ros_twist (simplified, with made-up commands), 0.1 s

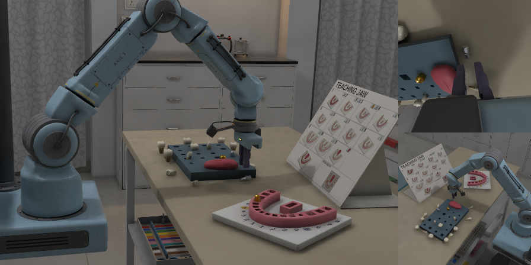R 579 76 58, 0 0 -100, 5 -100 0, 17. Base. Camera 41 -1372 494, 26 94 -23, 96 -26 3

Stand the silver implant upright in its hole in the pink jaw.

twist: {linear: {x: -0.006, y: 0.009, z: -0.031}, angular: {x: 0.00, y: 0.00, z: 0.00}}
gripper: {position: 0.017}
cmd_vel: {linear: {x: 0.000, y: 0.000}, angular: {z: 0.00}}
